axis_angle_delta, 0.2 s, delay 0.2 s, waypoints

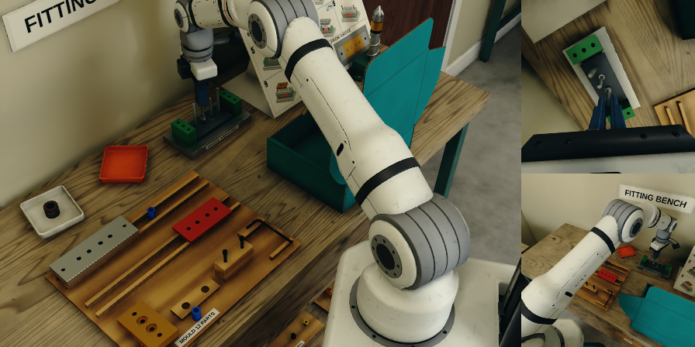R 553 -508 957, 0 0 -100, -62 78 0, 6. Base. Camera 137 646 1913, 17 -69 -70, -97 -23 0

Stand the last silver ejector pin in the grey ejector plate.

position: 0.0 0.0 -1.0; rotation: -0.52 -0.84 0.17 0.1; gripper: 0.0
base: 0.1 0.0 -0.1
